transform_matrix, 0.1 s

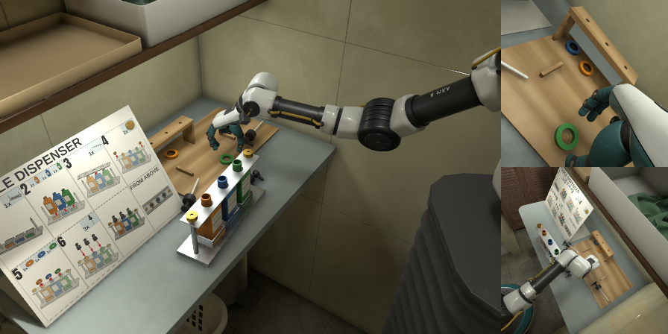R 576 -489 62, -3 -3 -100, 98 -21 -2, 54, tips 14 12 125, 24 81 125, 7 81 125, -10 40 66, -22 39 60. Base. Camera 431 510 808, 6 -77 -63, -100 -8 0
matrix: 0.212 0.977 -0.027 0.576 0.977 -0.212 -0.031 -0.489 -0.036 -0.020 -0.999 0.062; gripper: 0.054; thumb: 0.014 0.012 0.125; index: 0.024 0.081 0.125; middle: 0.007 0.081 0.125; ring: -0.010 0.040 0.066; little: -0.022 0.039 0.060
base: 0.000 0.000 0.000

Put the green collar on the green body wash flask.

matrix: 0.195 0.981 -0.004 0.579 0.981 -0.195 -0.002 -0.492 -0.003 -0.003 -1.000 0.049; thumb: 0.014 0.011 0.124; index: 0.024 0.082 0.125; middle: 0.006 0.082 0.125; ring: -0.010 0.040 0.065
